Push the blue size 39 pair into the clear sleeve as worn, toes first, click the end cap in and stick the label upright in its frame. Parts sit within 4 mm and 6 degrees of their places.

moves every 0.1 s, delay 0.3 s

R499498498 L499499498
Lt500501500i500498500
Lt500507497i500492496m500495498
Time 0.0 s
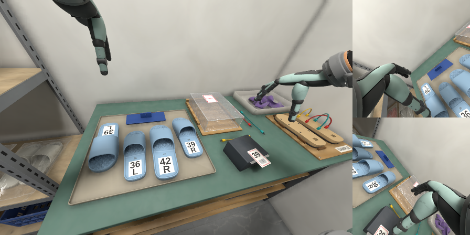C540 R572542318500600500464500593080t513490603i518589604m503590605e631543265 L463523321500600500537500407080t513510603i518411604m503410605e417497251 E478529

Lt500513493i500486493m500489494
Lt499516490i500482488m500483489
Lt499514489i500486489
Lt499509492i500491492m500491493
Li500494493m500494495
Li500497497
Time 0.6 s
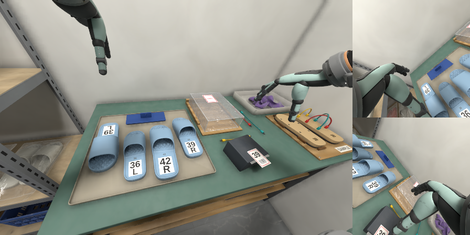C540 R572542318500600500464500593080t513490603i518589604m503590605e631542265 L463523321500600500537500407080t512522597i518399598m503400599e417497251 E478529

Lt501501499m500498498
Li500501500 B500497499
B499488496
B498475493
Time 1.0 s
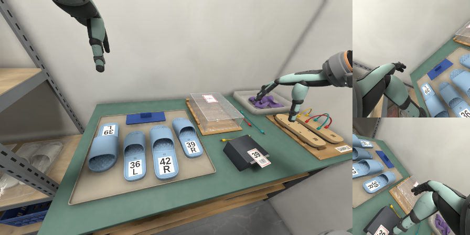C540 R572542318500600500464500593080t513490603i518589604m503590605e631542265 L463523321500600500537500407080t512531590i518389590m503390592e417497251 E478529

L506498500 B496463489
B495454486
B495446483
R502499499 L502498499 B495441482
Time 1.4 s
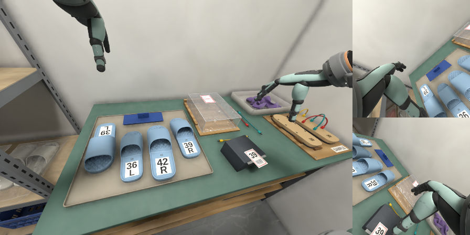C540 R572542318501600500464500593080t513490603i518589604m503590605e634543266 L464523321501600500537500407080t512531589i518390590m503389591e420497252 E478529

B494438481
B493438481
B494440482
B495445483
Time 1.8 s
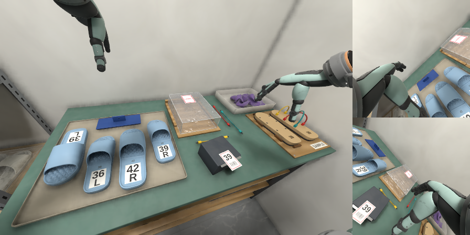C540 R572543318500600500464500593080t513490603i518589604m503590605e631543265 L463523321500600500537500407080t512531589i518390590m503389591e417497251 E478529

B495452485
B496461488
B498472491
B499484495
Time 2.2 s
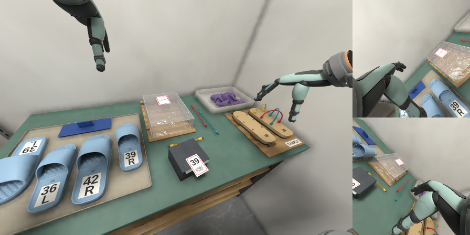C540 R572543318500600500464500593080t513490603i518589604m503590605e630543265 L463523321500600500537500407080t512531589i518390590m503389591e416497251 E478529

hold
hold
hold
hold
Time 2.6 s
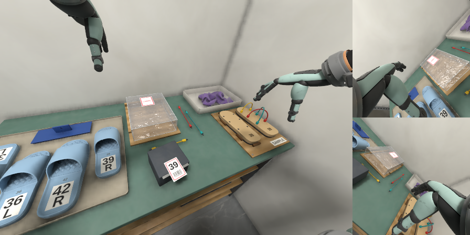C540 R571543318500600500464500593080t513490603i518589604m503590605e629542265 L462523321500600500537500407080t512531589i518390590m503389591e414497250 E478529

hold
hold
hold
hold
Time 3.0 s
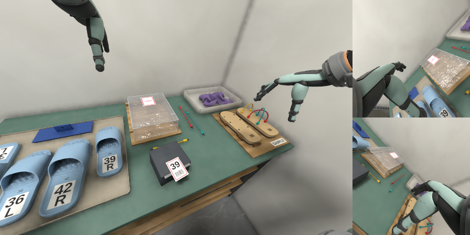C540 R572542318500600500464500593080t513490603i518589604m503590605e632542265 L463523321500600500537500407080t512531589i518390590m503389591e418497251 E478529

E501500
E514501
E541502
E574503
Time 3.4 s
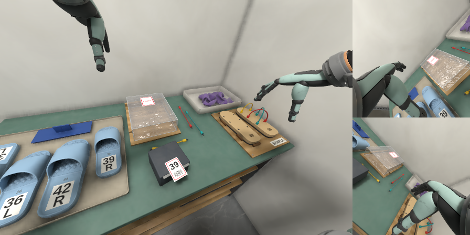C540 R572543318500600500464500593080t513490603i518589604m503590605e631543265 L463523321500600500537500407080t512531589i518390590m503389591e417497251 E478529

E598503
E604503
E589503
E558502
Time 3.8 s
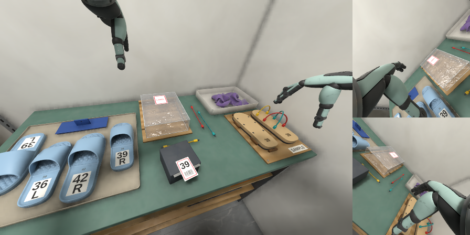C541 R584542307500600500477500597080t513490603i518589604m503590605e635542246 L477522326500600500523500403080t512531589i518390590m503389591e421497263 E486529

hold
hold
hold
hold
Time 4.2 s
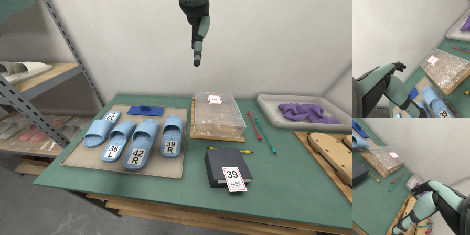C542 R608542270500600500516500599080t513490603i518589604m503590605e632542194 L516522328500600500484500401080t512531589i518390590m503389591e440497291 E509530

hold
hold
L502513496502506496500t500498502i500502502m500503502
L505527492504513493500t500492506i500507506m500508506
L505536491504517491500t500489509i500511509m500512509
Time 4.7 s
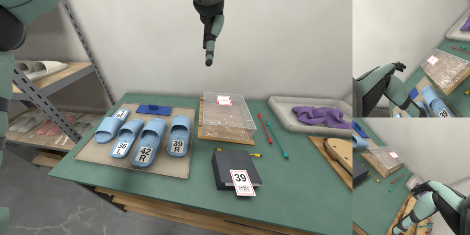C542 R609542266500600500520500598080t513490603i518589604m503590605e630542190 L519522327500600500481500402080t512531589i518390590m503389591e442497293 E511530

L505541491504519491500t500490507i500512508m500512508
L507545491504521491500i500513508m500512507
L510547491503524491500t500496502i500512507m500512506
L512548493502525493500t500496502i500511505m500511504
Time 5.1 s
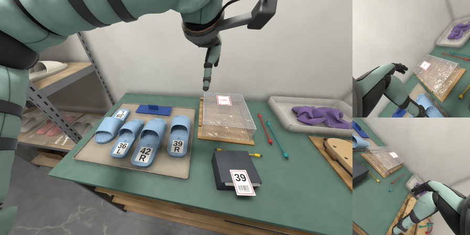C542 R609542266500600500519500598080t513490603i518589604m503590605e630542190 L522535325511599504462508408080t512523596i518398597m503398598e435504299 E511530

L513547495501526495500t500495503i500512503m500510502
L516545496499526497500t500493504i500510501
L518542497498526499500t500493503m500506500
L520537498496526502500t500491503i500503500m500505500
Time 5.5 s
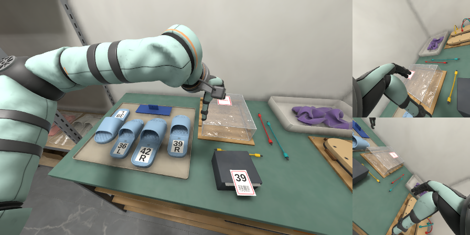C542 R609542266500600500519500598080t513490603i518589604m503590605e630542189 L528556321523597503433518428080t513516600i518413605m503413605e428524308 E511530

L521533498495526504500t500489502m500504500
L521528498494524505500
L520523498493522506500
L517518497494519506500t501500500
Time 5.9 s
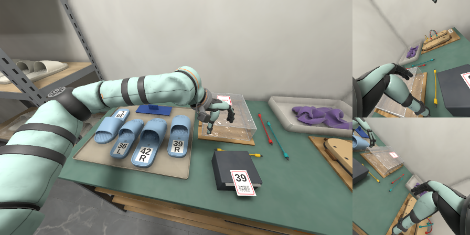C542 R609542266500600500520500598080t513490603i518589604m503590605e630542189 L537575320520597489410514459074t512507604i518422605m504420605e432543312 E511530

L513513497495515505500t500492501i500507500m500504500
L508508498496511503500t500499500i500501500m500501500
L504504498498507502500t500493500i500504500m500503500
L501501499499503501500t500502499i500497500m500499500
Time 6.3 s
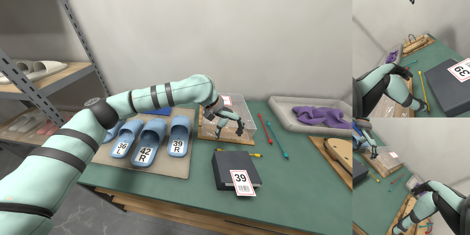C542 R609542266500600500520500598080t513490603i518589604m503590605e630542189 L545585319506597474401503488066t513501605i518422606m504422605e446552314 E511530

L500499499i500497500
Lm500498500
hold
hold
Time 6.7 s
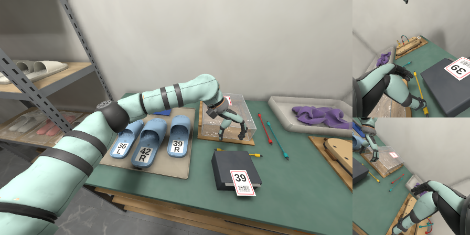C542 R609542266500600500520500598080t513490603i518589604m503590605e630542189 L547587318501596470400500498060t513497605i518425606m504424605e453554313 E511530

hold
L498498499
L497497498
hold
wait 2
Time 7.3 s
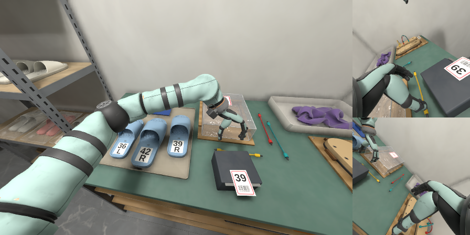C542 R609542266500600500519500598080t513490603i518589604m503590605e630542189 L547587318501596471400500497064t513499604i518423606m504422605e453554313 E511530

L500512498
L500525496
L500530496
L500530496
L500530495
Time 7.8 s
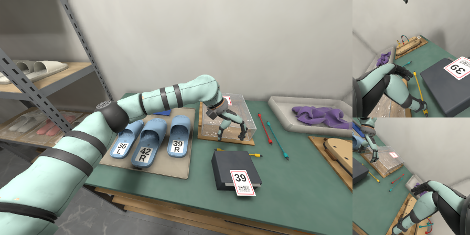C542 R609542266500600500520500598080t513490603i518589604m503590605e630542189 L547589318501596471400500497064t513499604i518423606m504422605e453556313 E511530

L500528494501500500500
L500516493
L499504492
L497499489
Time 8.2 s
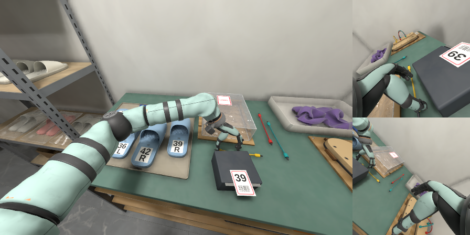C542 R609542266500600500519500598080t513490603i518589604m503590605e630542189 L547603316501596471400500497064t513499604i518423606m504422605e453564312 E511530

L496498486
L496498484
L496498481i502501500
L496499478t506502500i503502500
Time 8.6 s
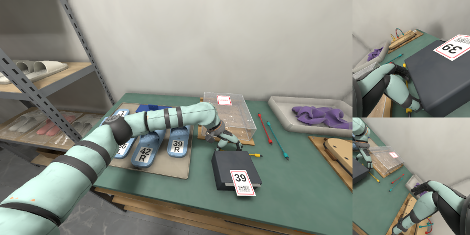C542 R609542266500600500519500598080t513490603i518589604m503590605e630542189 L547608313501596472400500497064t512499604i517422606m504422605e452567311 E511530

L496499476t509503500
L497499480t513504501i507505501
Lt515505501i508506501
L498499490t517506501i508506501
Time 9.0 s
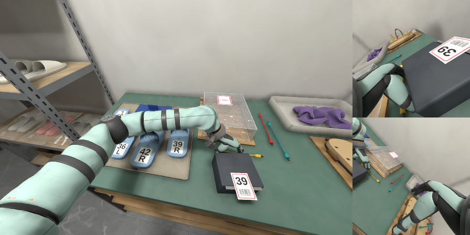C542 R609542265500600499519501598080t513490603i518589604m503590605e630542188 L546607307501596472400500496063t504496604i512419604m503422605e449566310 E511530

Lt518506500i508507501
Lt518506500
Lt517505500i507507502
Lt516505500i507507502
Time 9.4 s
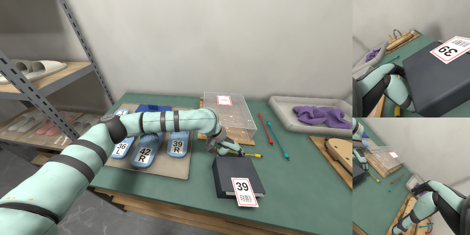C542 R609542265500600500519500598080t513490603i518589604m503590605e630542188 L545608305500596472400499496063t506497604i514420604m503422605e449566311 E511530

Lt515504499
hold
Lt502495501i500504500m500502500e502492501
Lt499485501i498508500m500505500e503479503
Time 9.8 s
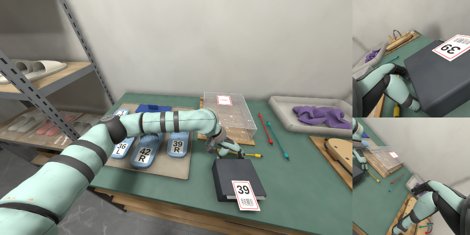C542 R609542265500600500519500598080t513490603i518589604m503590605e630542188 L545608305501596472400500497065t513500605i518423606m504422605e448566311 E511530

Lt498479500i498511500m500507500e504472504
Lt499484499i499509500m500504500e505470503
Lt500496499i500503500m500501500e505477501
Lt500505500i500499500m500498500
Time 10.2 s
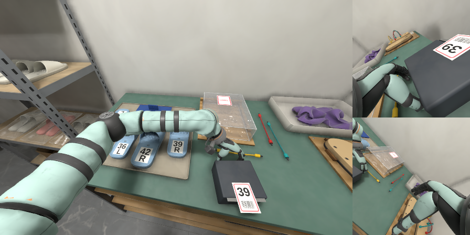C542 R609542265500600500520500598080t513490603i518589604m503590605e630542189 L546608304501596472400500497060t514497605i518425606m504424605e449562312 E511530

Lt500508501i500496500m500497500
Lt500507500i501498499m500501500
R499498499 Lt500510499i501493499m500497500
Lt500509499i500493499m500496500
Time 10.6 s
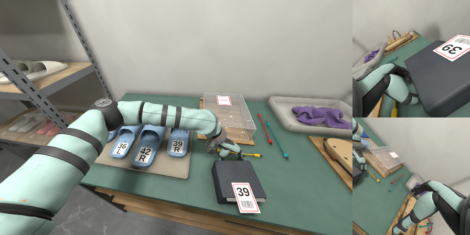C542 R609542266500600500520500598080t513490603i518589604m503590605e630542189 L546608304501596471400500497044t513485605i517431606m504428605e450553313 E511530

Li500495500
Lt500503500
Lt500500501i500501500m500501500
L499497502t500505500i500496500m500495500
